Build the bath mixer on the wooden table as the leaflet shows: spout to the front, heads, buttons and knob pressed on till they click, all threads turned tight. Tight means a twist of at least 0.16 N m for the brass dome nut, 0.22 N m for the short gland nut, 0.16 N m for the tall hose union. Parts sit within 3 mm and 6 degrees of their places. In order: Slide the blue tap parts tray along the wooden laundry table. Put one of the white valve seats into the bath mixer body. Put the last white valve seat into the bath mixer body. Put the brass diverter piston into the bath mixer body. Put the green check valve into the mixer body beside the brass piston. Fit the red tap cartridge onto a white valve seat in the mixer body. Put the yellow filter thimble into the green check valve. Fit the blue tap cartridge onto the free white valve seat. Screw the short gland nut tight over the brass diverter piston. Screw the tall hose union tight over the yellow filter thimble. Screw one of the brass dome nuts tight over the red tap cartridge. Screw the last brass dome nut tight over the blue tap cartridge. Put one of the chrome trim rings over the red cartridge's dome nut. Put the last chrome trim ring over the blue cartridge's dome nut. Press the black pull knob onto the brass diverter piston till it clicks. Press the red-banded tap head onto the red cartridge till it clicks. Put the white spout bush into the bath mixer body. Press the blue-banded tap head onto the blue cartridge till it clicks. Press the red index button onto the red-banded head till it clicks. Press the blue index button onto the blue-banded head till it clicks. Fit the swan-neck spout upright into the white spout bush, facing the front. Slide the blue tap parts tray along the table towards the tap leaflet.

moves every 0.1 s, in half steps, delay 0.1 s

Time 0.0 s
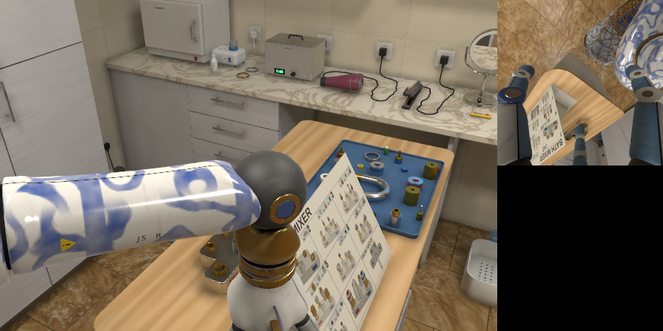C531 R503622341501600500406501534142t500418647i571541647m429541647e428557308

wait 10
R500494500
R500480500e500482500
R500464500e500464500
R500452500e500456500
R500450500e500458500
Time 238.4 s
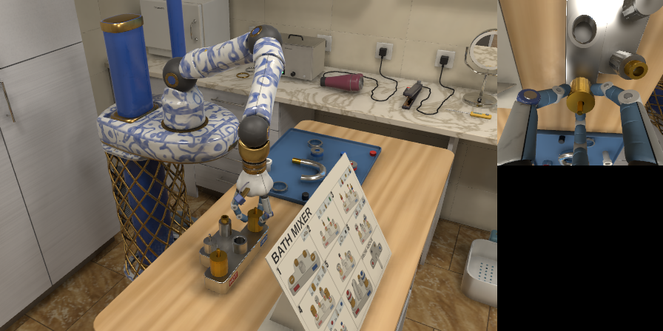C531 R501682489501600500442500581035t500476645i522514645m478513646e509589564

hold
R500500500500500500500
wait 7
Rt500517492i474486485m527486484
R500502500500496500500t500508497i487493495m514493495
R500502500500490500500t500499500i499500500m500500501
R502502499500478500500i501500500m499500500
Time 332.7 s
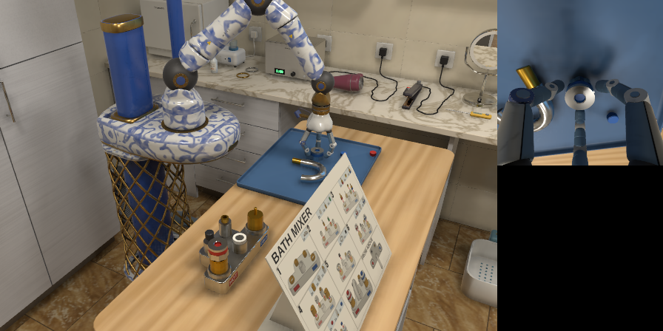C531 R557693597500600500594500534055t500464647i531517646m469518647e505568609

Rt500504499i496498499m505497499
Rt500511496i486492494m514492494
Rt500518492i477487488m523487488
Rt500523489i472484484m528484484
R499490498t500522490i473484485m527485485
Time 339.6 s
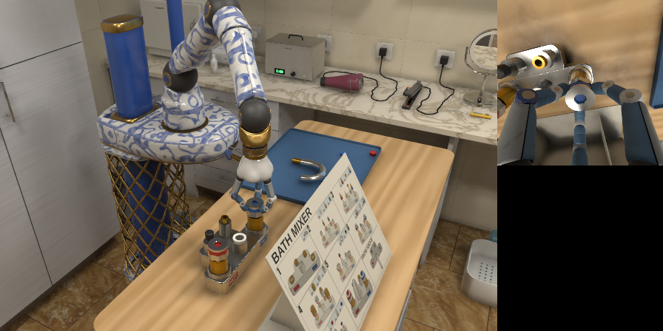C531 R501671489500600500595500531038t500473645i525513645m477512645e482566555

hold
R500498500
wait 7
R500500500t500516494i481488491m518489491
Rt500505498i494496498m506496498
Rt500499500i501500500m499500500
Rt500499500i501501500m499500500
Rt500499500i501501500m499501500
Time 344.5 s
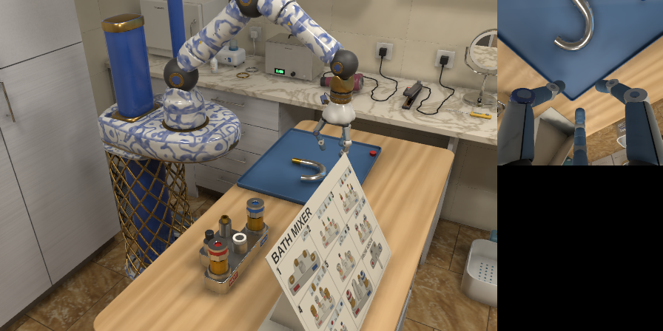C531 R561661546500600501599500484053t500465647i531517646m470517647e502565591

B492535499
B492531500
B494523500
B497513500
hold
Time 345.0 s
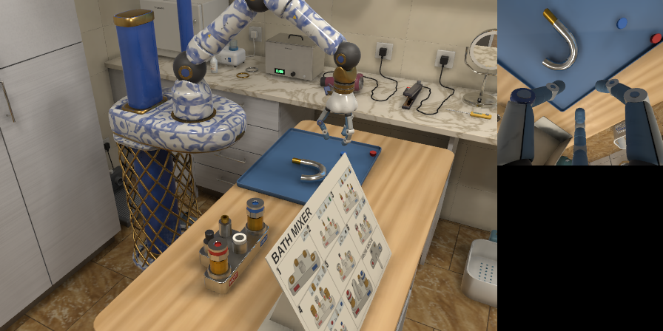C531 R566661562500600500599500483053t500465647i531517646m470517647e507565607

hold
hold
hold
R510508510500502500500
R523518522500506500500
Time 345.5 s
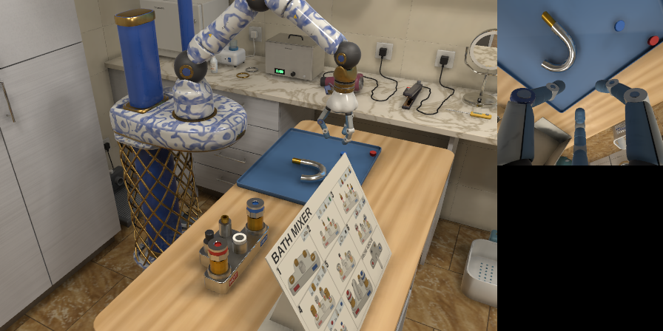C531 R567661563500600500599500483053t500465647i531517646m470517647e507565608

R541532539500510500500
R557544552500514500500
R567552561500516500500
R570554567499516498500
R570554567499518498500
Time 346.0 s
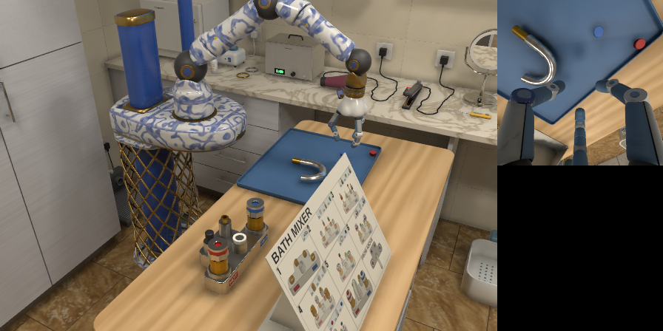C531 R579670574499600500596501474053t500465647i531517646m470517647e516574612

R571554566499518498500
R574556566500518497500
R570554564500516497500
R561548556500514497500
R550540547500512497500
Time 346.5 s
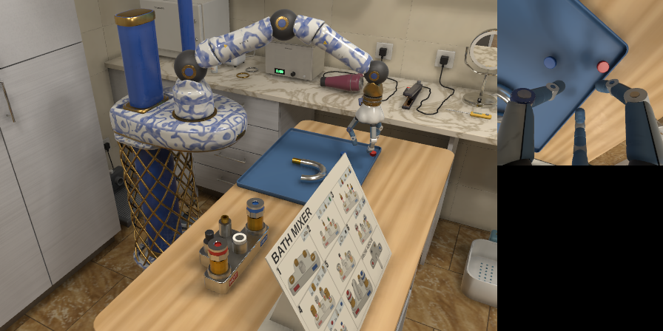C531 R598685592499600500591501459053t500465647i531517646m470517647e527592618

R535526534
R521514519500502500500
R509506508
hold
R502500499500500497500
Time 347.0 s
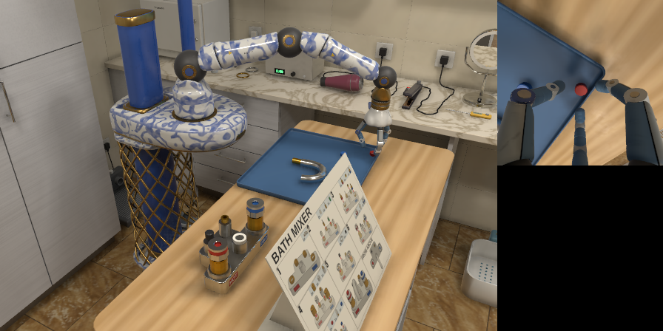C531 R606691600499600500589501453053t500465647i531517646m470517647e531605619

hold
hold
hold
R500500500t500507500i496498501m505497500
R500502500t500512500i491495501m510494500
R500504500t500513500i490494500m511494500
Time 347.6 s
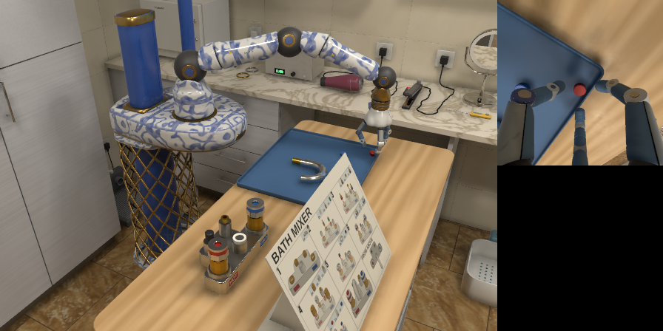C531 R606691600500600500589500453051t500467647i530517646m471517647e531604620

R499504498t500512500i488494500m511494500
R499504498t500506500i494497500m505497500
R500504500t500504500i495497500m505497500
R500504500t500504498i496498498m504498498
Rt500507497i491495496m509495496
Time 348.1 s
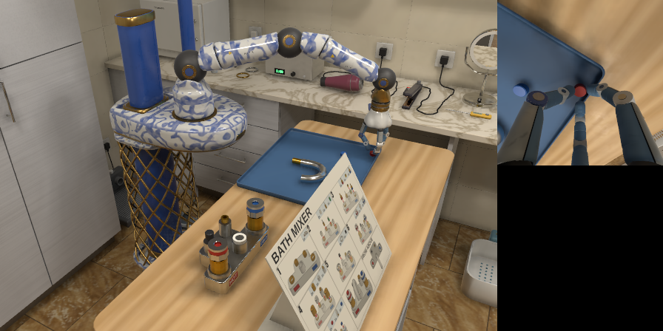C531 R606693600500600500589500453022t500482647i518510647m483510647e531605619

R500502500t500499500i498499500m501500500
R500504500t500497501m499501501
R500504500
R500504500
hold
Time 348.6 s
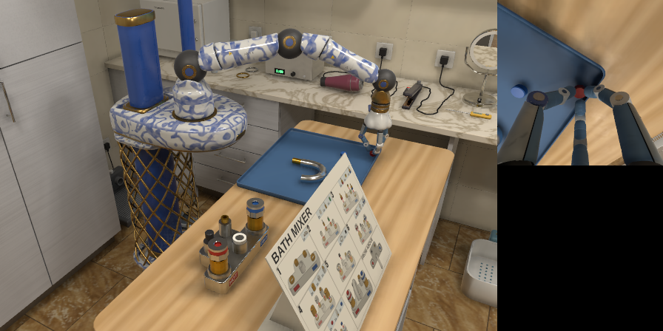C531 R606694600500600500589500453016t500483646i514508646m486508646e531606619

hold
R500500500
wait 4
R498500501
R497502500
R496502501
R493500503
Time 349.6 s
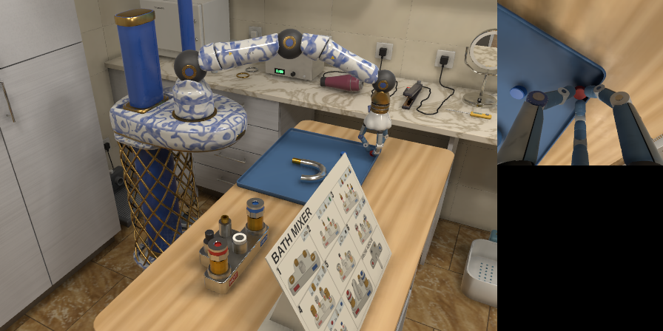C531 R606694600500600500589500454017t500483646i514508647m486508646e531606619

R489500506
R491500505
R494500502
hold
hold
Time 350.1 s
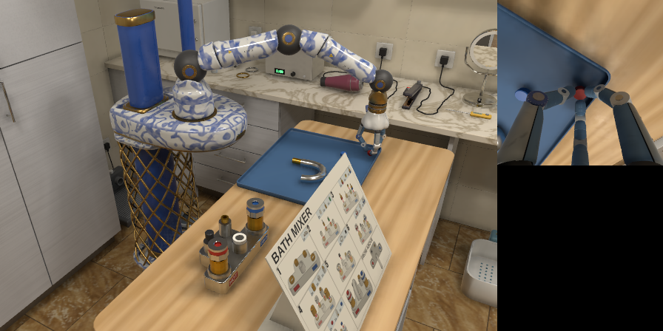C531 R604694601501600500589499453017t500483646i514508647m486509646e531603621

Ri501500500
Rt500497500i504502500m496501501
Rt500494500i507504500m492504501
hold
R500502500i503502500m497502500
R500504500
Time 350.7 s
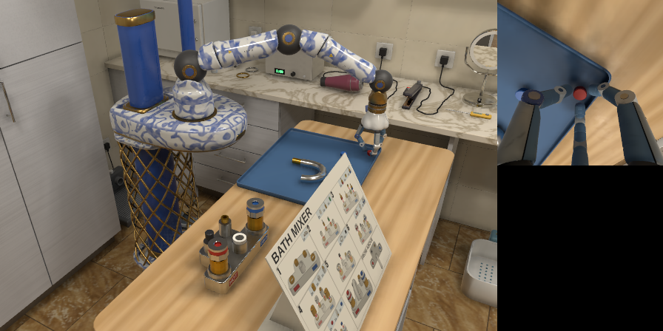C531 R604695601500600500589500453030t500478646i520512647m479512647e531603621

R500506500
R500506500
R500504500
hold
hold
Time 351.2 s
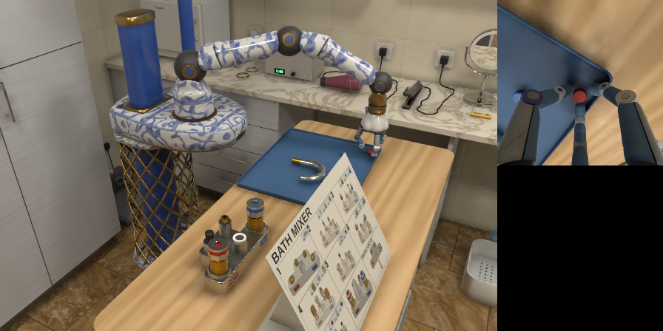C531 R604696601500600500589500453030t500477646i520512647m479512647e531604621

Rt500502500i498498500m503498500
Rt500505500i496497500m505497500
Ri496497500m505497500
Rt500505500i495498500m505497499
Rt500505500i495498500m505497499
Rt500501500i499500499m502499499
Rt500504498i494496497m507496497
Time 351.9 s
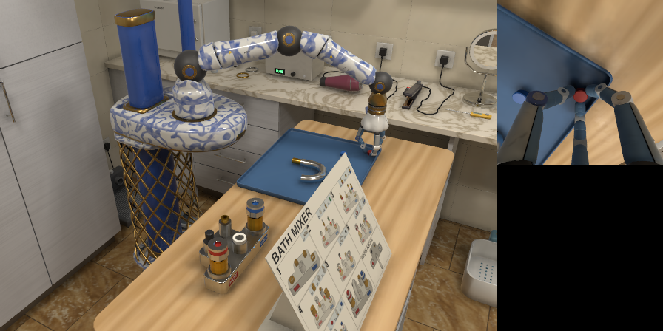C531 R604696601500600500589500453020t500483647i516509647m484509647e531604621

Rt500508495i489493493m512493493
R499498498t500511494i486492492m515492491
R497484497t500510495m514492492
R494470492
R477458475500496500500e488458502
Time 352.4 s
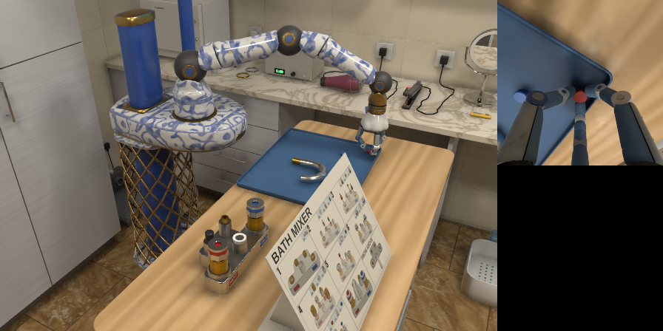C531 R604695600500600500589500453017t500483646i515508646m486508646e531603621

R458454454501490502500
R443456438501484502500
R435462429500480500500
R433468426498478501500
R430470426500478503500
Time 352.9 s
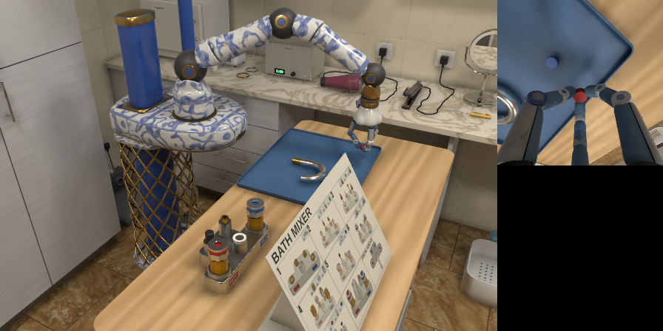C531 R593684588501600500593499463017t500483646i515508646m486508646e524587617

R430472423501478502500
R430472423500476500500
R431470424498476501500
R431470424500478503500
R430472423501478502500e468472467
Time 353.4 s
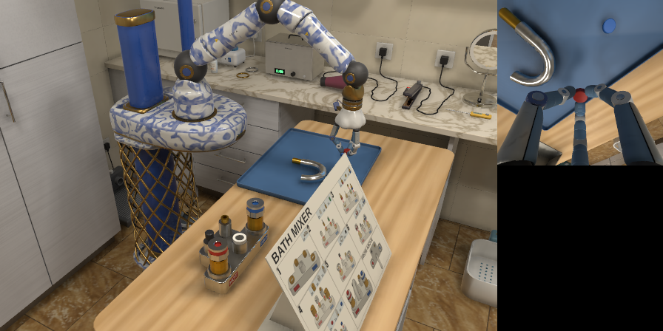C531 R574676568501600500599499484017t500483646i515508646m486508646e515574607

R430474423500478500500e468474467
R431472424498478501500
R431472424498478501500
R433472423501478502500
R435472426501480502500
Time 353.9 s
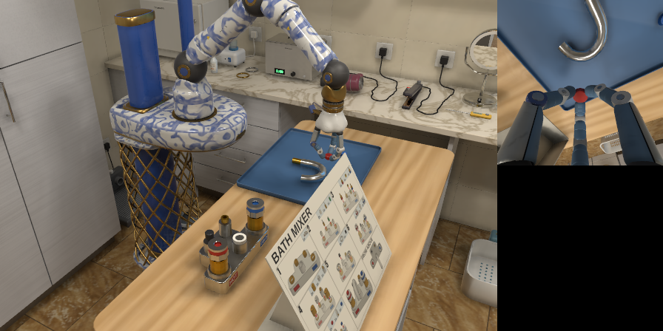C531 R556669547500600500600500505017t500483646i515508646m486508646e505566597

R444478437500482500500
R455482451498486501500
R468486467498492501500
R481492479
R492496491
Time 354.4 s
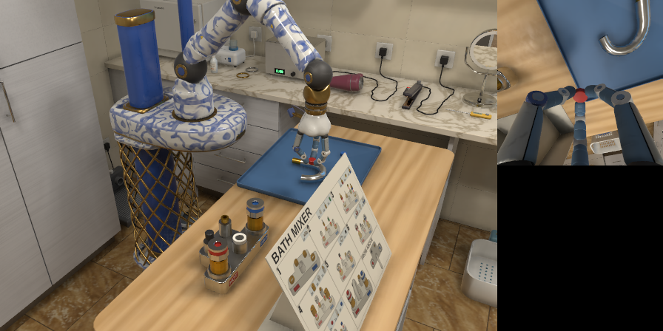C531 R542663532500600500598500519017t500483646i515508646m486508646e498564590

hold
R500500500
hold
hold
B500493500
B500482500
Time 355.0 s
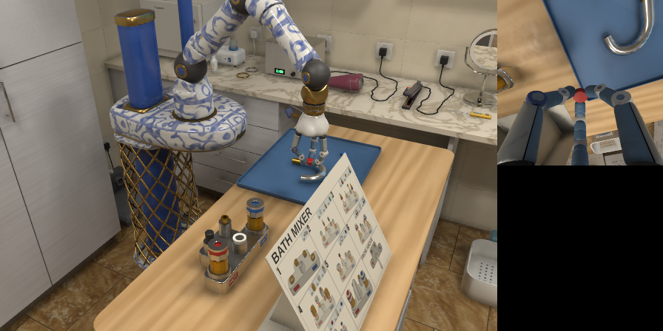C531 R541663531500600500598500519017t500483646i515508646m486508646e497564589

B500470500
B500460500
B501453501
Ri487494493m513491493 B501450500
B500450500
